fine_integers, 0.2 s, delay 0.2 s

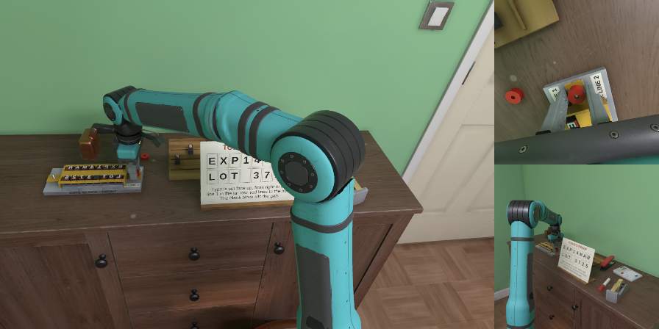R 529 518 37, 1 0 -100, -100 -1 -1, 28. Camera -249 284 745, 76 -9 -64, -4 -99 9
52934,51824,3732,-22240,22114,-54,2815

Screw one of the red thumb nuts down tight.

52936,51805,3681,-28690,12731,-50,2815
